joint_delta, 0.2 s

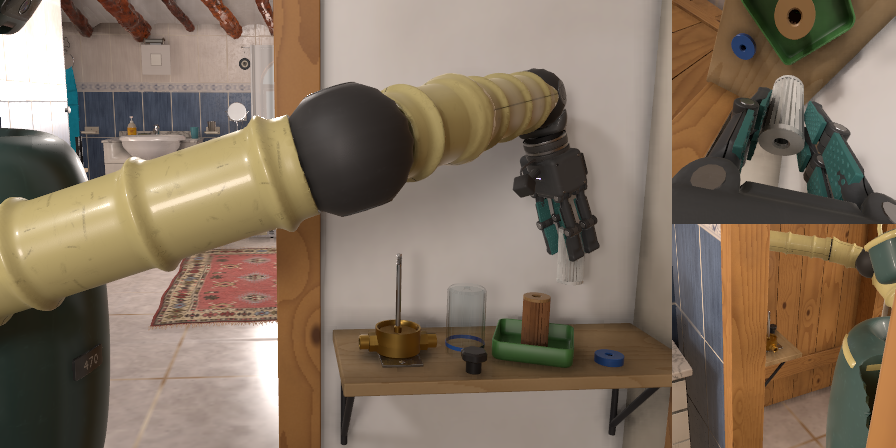R joints 109 -6 88 65 96 78 -141, 817 348 985, 30 18 -94, -53 85 -1, 38. Torso joints 441. Camera 665 -704 1194, -20 96 -18, 98 20 0

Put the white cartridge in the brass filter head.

R527537510588514519567490
